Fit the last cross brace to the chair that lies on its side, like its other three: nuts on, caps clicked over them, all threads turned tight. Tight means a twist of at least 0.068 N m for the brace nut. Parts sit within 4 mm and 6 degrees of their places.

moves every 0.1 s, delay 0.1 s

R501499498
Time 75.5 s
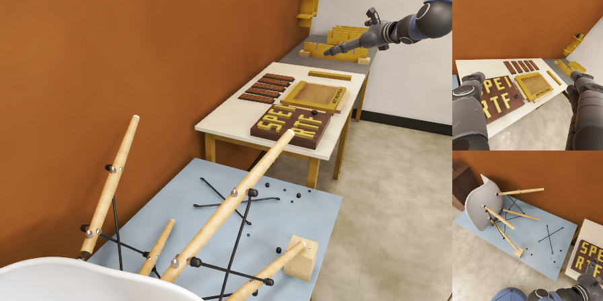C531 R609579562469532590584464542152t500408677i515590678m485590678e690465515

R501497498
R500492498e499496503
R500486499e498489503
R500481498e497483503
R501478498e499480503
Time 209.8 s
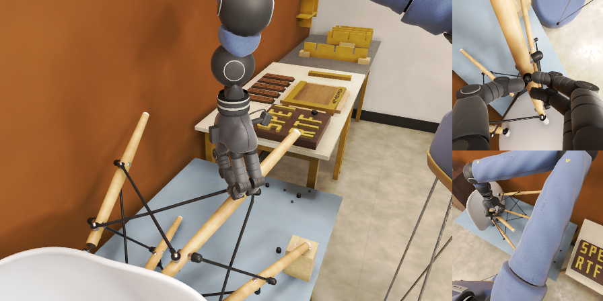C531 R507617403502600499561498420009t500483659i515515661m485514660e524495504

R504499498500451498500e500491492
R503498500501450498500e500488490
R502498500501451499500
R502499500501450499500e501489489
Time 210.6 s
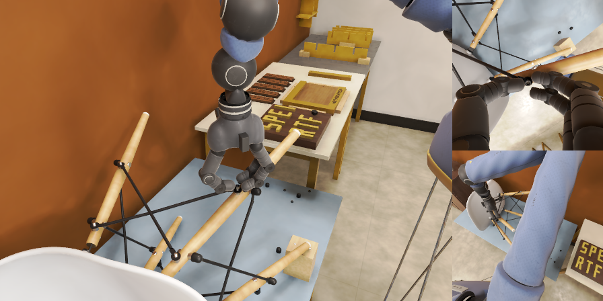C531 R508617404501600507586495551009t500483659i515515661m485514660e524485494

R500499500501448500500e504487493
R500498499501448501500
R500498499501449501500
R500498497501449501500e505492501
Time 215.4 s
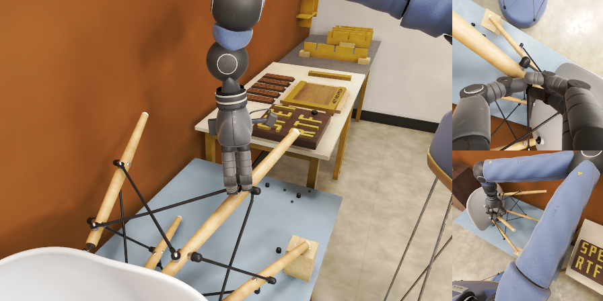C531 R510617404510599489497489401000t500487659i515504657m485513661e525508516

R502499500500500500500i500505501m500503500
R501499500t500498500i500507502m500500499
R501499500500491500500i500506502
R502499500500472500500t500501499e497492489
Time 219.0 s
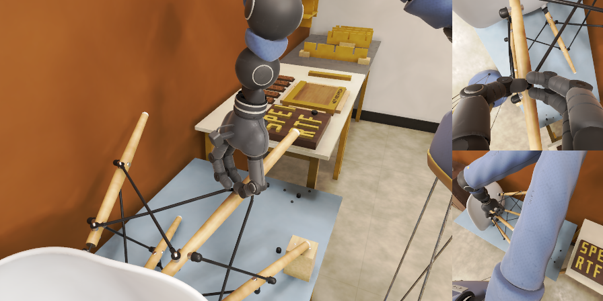C531 R507617403487599506463490592000t500488659i515506658m485512661e527479492

R500499503500550500500t500507496i500497499m500492496
R501499503501550501500
R501498503501551500500e494509494
R501498502501552500500
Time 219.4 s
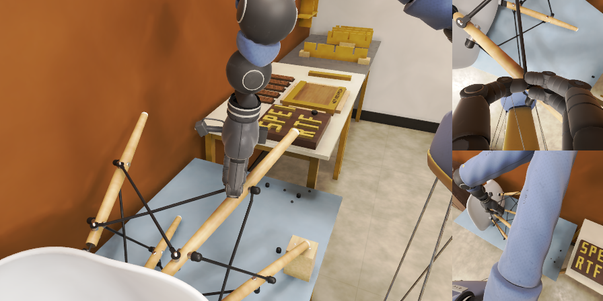C531 R507617405493599513526490596000t500488659i515504657m485512661e524482489

R502498502500553500500
R504499502500554501500e495516509
R503498502501553501500e496515511
R504499502501553500500
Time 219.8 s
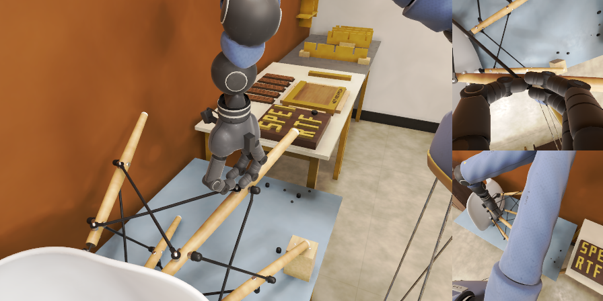C531 R507617406503599514586490550000t500488659i515504657m485512661e522487491

R504499501500553500500e499518520
R504499500500552500500e500518522
R504498500500551500500e501519523
R504498499500550500500e502520525
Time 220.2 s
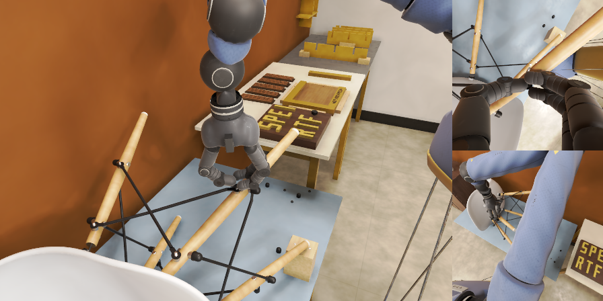C531 R509617406512599508597490477000t500488659i515504657m485512661e522495500

R504498499500550500500e504519526
R504498498500550500500e504521525
R504498497500549500500e505519525
R503498497500549500500e506517525
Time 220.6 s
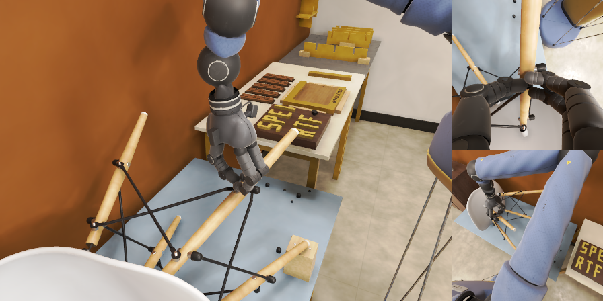C531 R510617406514599498557490418000t500488659i515504657m485512661e524502510

R503498497500548500500
R502498497500539500500t500504498m500495498
R502498498500522500500t500501500m500499500
R501498498500508500500t500498500i500501500m500501500
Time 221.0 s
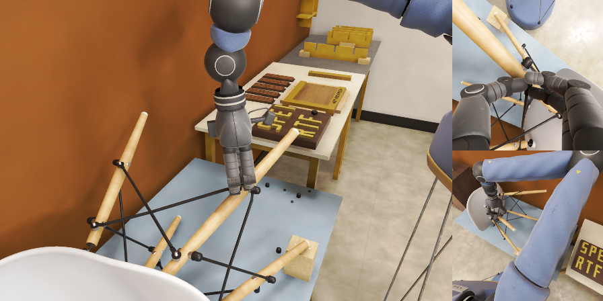C531 R510617405510599490500490401000t500489659i515504657m485512661e526507516

Rt500497500i500503500m500503500
Rt500495499i500505500m500504499
Ri500507501
Ri500507502m500501500
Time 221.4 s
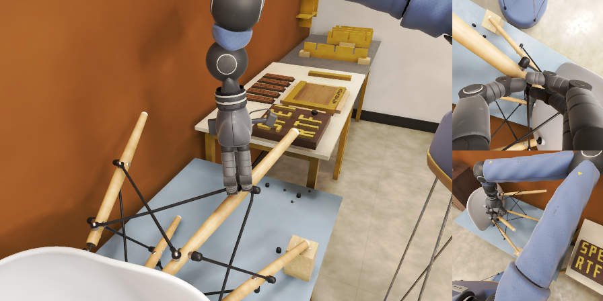C531 R510617405510599489497490401004t500485659i515507657m485515661e526507516

R501499500500491500500m500499500
R501499501500473500500i500504502e498493492
R501499501500459500500
R500499501500452500500e495485481
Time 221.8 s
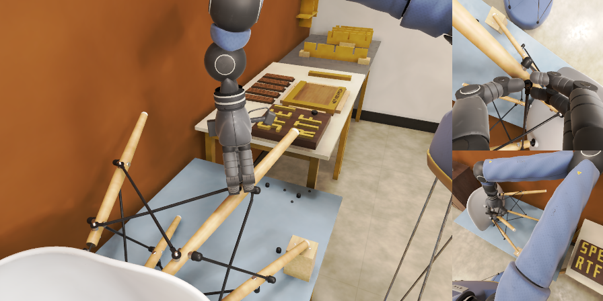C531 R510617406513599492521489403009t500483659i515514660m485515660e525505513

R500499501500451501500t500501500
R499499501500451501500e495484476
R499498501500451500500
R498498500500450500500e497482476
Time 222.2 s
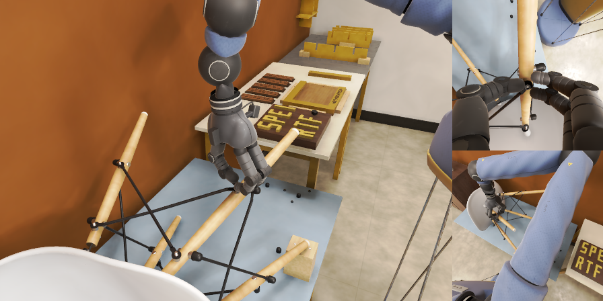C531 R509617407514599502579490440008t500484659i515514660m485515660e523498504

R499499499500449500500
R498498498500449501500
R498499498500448501500e500483479
R498499498500446501500
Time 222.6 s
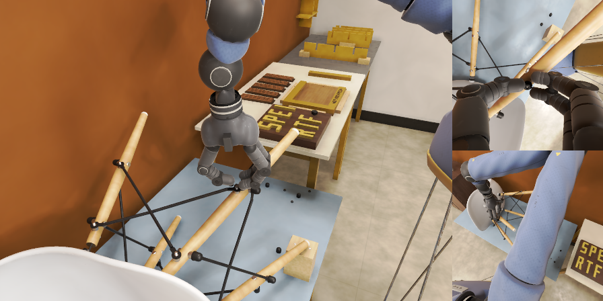C531 R508617407509599511599490510008t500484659i515514660m485515660e522490494

R500498497500446500500
R500498497500446500500e503486489
R499499496500446501500
R500499496500447501500
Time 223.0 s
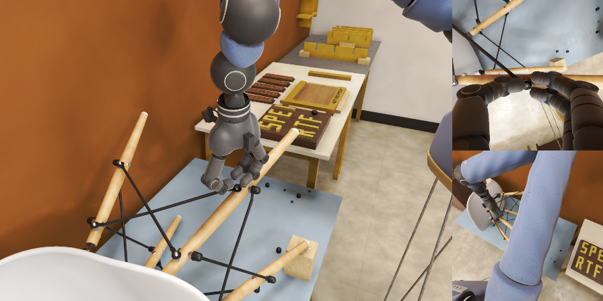C531 R507617406497599514555490583008t500484659i515514660m485515660e524483489

R501498496500447500500e506490503
R502499496500448500500e507490507
R502499496500449500500
R503498497500450500500
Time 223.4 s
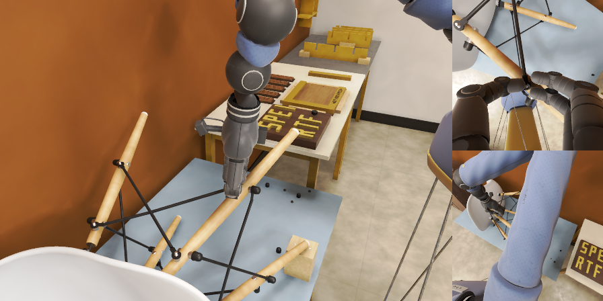C531 R506617405489599510492489599008t500484659i515514660m485515660e526479491

R503499497499451500500e507500520
R503499498499452500500
R503499498499455500500t500504500i500496500m500495500
R503498498500467500500t500505500i500495500
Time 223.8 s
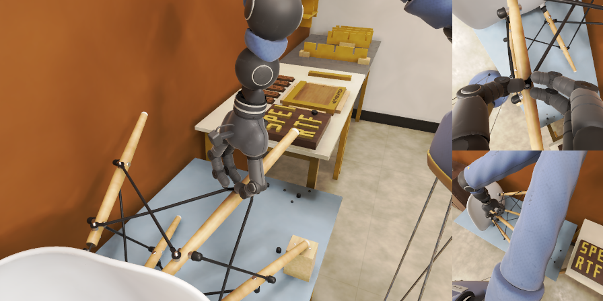C531 R507617404485599499425490565006t500485659i515514660m485514660e529479498

R502498498500480500500i500495500m500494500
R501498498t500499500i500495500m500499499
R501499498500504500500t500502498i500499499m500497498
R500499499500522500500t500505496i500498498m500495496e494509498
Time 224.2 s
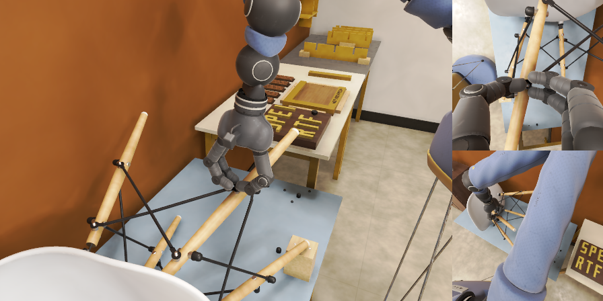C531 R507617403486599497415489551001t500487659i515508660m485512661e529479500

R499499500500538500500t500506496m500494496
R499499501500546500500t500506496i500498498m500493496
R499499501501549500500t500507496e492504484
R499499502501551500500i500498499m500492496
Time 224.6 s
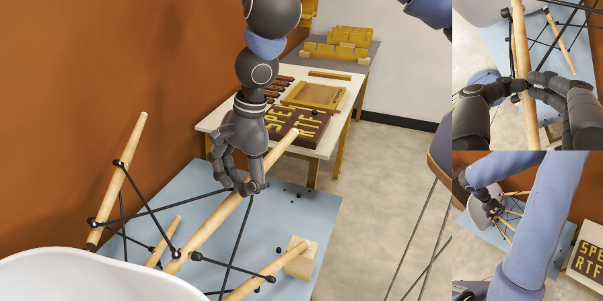C531 R507617404486599504454490588000t500487658i515507658m485512661e526482495

R500499503501551501500e493505488
R500499503501552501500t500507496m500491496
R501499503500553500500e494509494
R501499503500554500500
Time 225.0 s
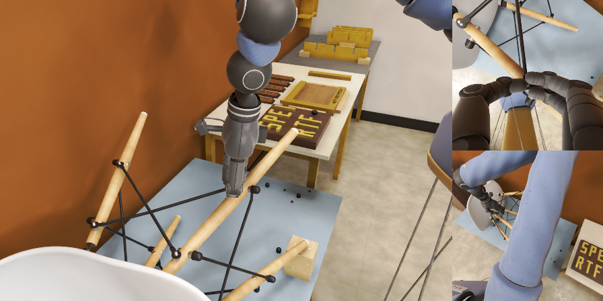C531 R506617405493599513526490596000t500488659i515505657m485512661e524484491

R502499503501555500500
R503500502501555500500e495516507
R503499502500554500500
R504499501500555501500e499516516
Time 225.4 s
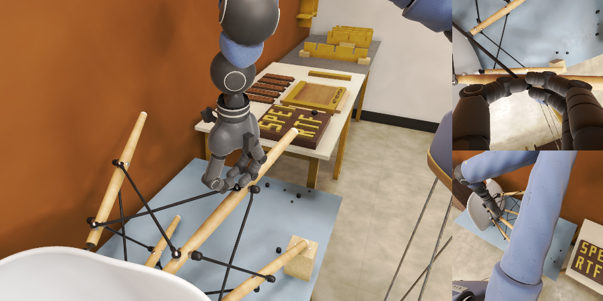C531 R507617407504599514587490549000t500488659i515505657m485512662e522490494

R504499501501553500500
R504499500501552500500
R504499499500552500500e501521523
R504499499500551500500e503519525
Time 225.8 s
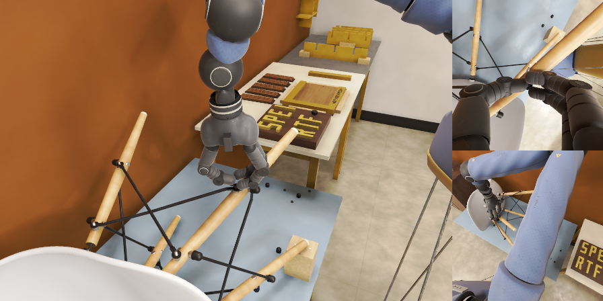C531 R508617407513599508596490474000t500488659i515505657m485512662e522497502

R504499499500550500500t500507496i500499500m500490494e504519525
R504499498500550500500e505520525
R503499497500550500500e506519525
R503499497500549500500
